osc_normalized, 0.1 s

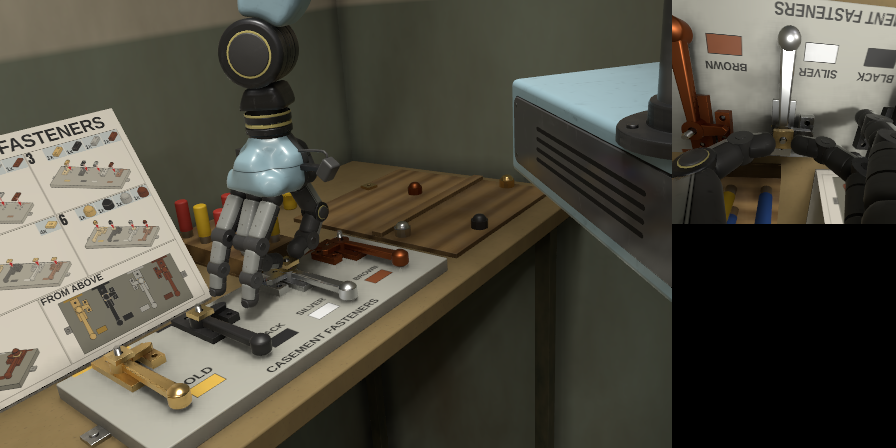R 435 465 52, -2 2 -100, -72 69 3, 16, tips 0 -22 158, 30 94 176, 0 18 160, -30 95 176. Base. Camera -372 403 401, 94 -1 -35, -6 -99 -11

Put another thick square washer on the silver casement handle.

[0.000, 0.001, -0.008, 0.000, 0.000, 0.000, 0.98, 0.000, 0.000, 0.000, 0.000, 0.000, 0.000, 0.000, 0.000, 0.000, 0.000, 0.000, 0.000, 0.000, 0.000, 0.000]
